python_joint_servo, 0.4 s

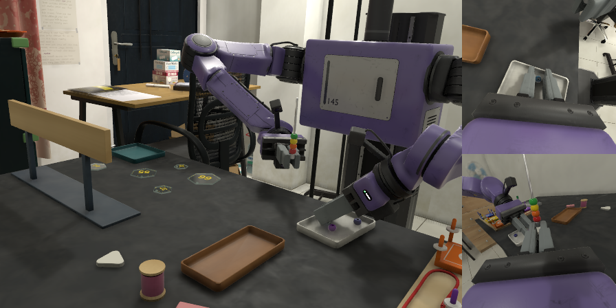R joints 100 34 50 130 -58 67 110, 458 45 86, 68 73 0, 73 -68 0, 9. L joints 107 63 58 106 128 51 -85, 499 159 24, 8 -74 -67, -99 -10 0, 20. Torso joints 585. Camera 1087 475 320, -70 -66 -29, -70 72 4
right.servo_j([1.749, 0.595, 0.878, 2.262, -1.013, 1.167, 1.918])
right.gripper.move(0.009)
left.servo_j([1.864, 1.105, 1.004, 1.847, 2.228, 0.893, -1.491])
left.gripper.move(0.020)
torso.move(0.585)

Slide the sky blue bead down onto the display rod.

right.gripper.move(0.000)
left.servo_j([1.864, 1.105, 1.005, 1.846, 2.229, 0.894, -1.492])
left.gripper.move(0.009)
